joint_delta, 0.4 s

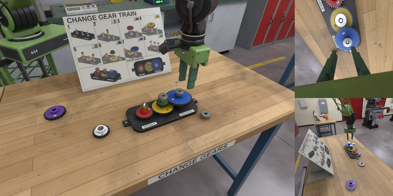R joints 3 48 91 0 41 128, 937 -51 960, 0 0 -100, -75 66 0, 41. Torso joints 707. Base. Camera 1048 -540 1279, -37 70 -61, 89 45 -2

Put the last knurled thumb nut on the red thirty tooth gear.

R500516465500520326509 B500500500
